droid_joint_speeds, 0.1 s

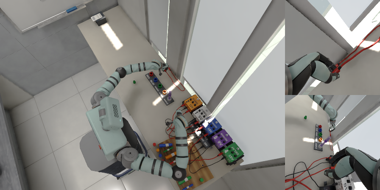R joints 81 70 -49 111 113 -79 33, 514 -150 227, 0 0 -100, 65 76 0, 20, tips 13 23 105, 17 55 105, 4 56 105. L joints 73 50 -51 63 71 -69 52, 716 307 77, 3 5 -100, -100 -6 -3, 9, tips 13 -28 104, 17 -50 105, 4 -50 105. Torso joints 196. Base. Camera 178 -438 1509, 15 40 -90, 86 -51 -8

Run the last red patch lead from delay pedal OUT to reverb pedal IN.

[0.00, 0.00, 0.00, 0.00, 0.00, 0.00, 0.00, 0.76, 0.000, 0.000, 0.000, 0.000, 0.000, 0.000, 0.000, 0.000, 0.000, 0.01, -0.01, 0.00, -0.03, 0.01, 0.00, -0.02, 1.00, 0.000, 0.000, 0.000, 0.000, 0.000, 0.000, 0.000, 0.000, 0.000, 0.000, 0.000, 0.000, 0.00]
